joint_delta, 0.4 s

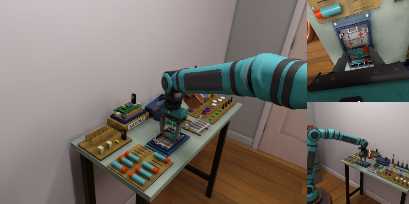R joints 17 9 104 0 68 64, 692 -196 829, 0 0 -100, 99 15 0, 63. Camera 201 407 1348, 63 -64 -45, -69 -72 6

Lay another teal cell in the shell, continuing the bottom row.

R504491514515468495497
